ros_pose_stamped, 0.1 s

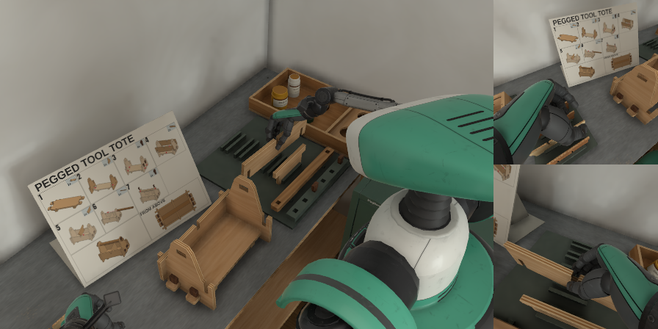R 555 -371 105, -1 42 -91, 100 3 0, 6, tips 15 36 126, 21 57 124, 4 57 122, -12 69 122, -28 71 110. L 439 336 194, -9 -49 -86, -98 17 0, 20, tips 15 -22 124, 15 -71 125, 6 -44 74, -10 -40 66, -21 -39 60. Base. Camera -96 566 1131, 45 -55 -70, -77 -63 0
right_pose: {position: {x: 0.5546, y: -0.3713, z: 0.1046}, orientation: {x: -0.681, y: -0.700, z: -0.148, w: 0.153}}
right_gripper: {position: 0.0059}
right_thumb: {thumb_x: 0.0150, thumb_y: 0.0362, thumb_z: 0.1257}
right_index: {index_x: 0.0213, index_y: 0.0575, index_z: 0.1238}
right_middle: {middle_x: 0.0043, middle_y: 0.0568, middle_z: 0.1222}
right_ring: {ring_x: -0.0124, ring_y: 0.0690, ring_z: 0.1218}
right_little: {little_x: -0.0278, little_y: 0.0707, little_z: 0.1095}
left_pose: {position: {x: 0.4388, y: 0.3357, z: 0.1936}, orientation: {x: 0.621, y: -0.740, z: 0.167, w: 0.200}}
left_gripper: {position: 0.0203}
left_thumb: {thumb_x: 0.0154, thumb_y: -0.0222, thumb_z: 0.1240}
left_index: {index_x: 0.0152, index_y: -0.0714, index_z: 0.1251}
left_middle: {middle_x: 0.0063, middle_y: -0.0437, middle_z: 0.0743}
left_ring: {ring_x: -0.0098, ring_y: -0.0404, ring_z: 0.0658}
left_little: {little_x: -0.0214, little_y: -0.0391, little_z: 0.0597}
base: {forward: 0.0000, left: 0.0000, turn_left: 0.000}

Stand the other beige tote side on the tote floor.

right_pose: {position: {x: 0.5548, y: -0.3717, z: 0.1119}, orientation: {x: -0.681, y: -0.700, z: -0.148, w: 0.154}}
right_gripper: {position: 0.0000}
right_thumb: {thumb_x: 0.0152, thumb_y: 0.0526, thumb_z: 0.1205}
right_index: {index_x: 0.0209, index_y: 0.0509, index_z: 0.1217}
right_middle: {middle_x: 0.0043, middle_y: 0.0501, middle_z: 0.1189}
right_ring: {ring_x: -0.0124, ring_y: 0.0693, ring_z: 0.1218}
right_little: {little_x: -0.0277, little_y: 0.0705, little_z: 0.1095}
left_pose: {position: {x: 0.4388, y: 0.3357, z: 0.1935}, orientation: {x: 0.621, y: -0.740, z: 0.167, w: 0.200}}
left_gripper: {position: 0.0199}
left_thumb: {thumb_x: 0.0157, thumb_y: -0.0218, thumb_z: 0.1240}
left_index: {index_x: 0.0151, index_y: -0.0710, index_z: 0.1250}
left_middle: {middle_x: 0.0061, middle_y: -0.0430, middle_z: 0.0740}
left_ring: {ring_x: -0.0098, ring_y: -0.0405, ring_z: 0.0657}
left_little: {little_x: -0.0208, little_y: -0.0394, little_z: 0.0587}
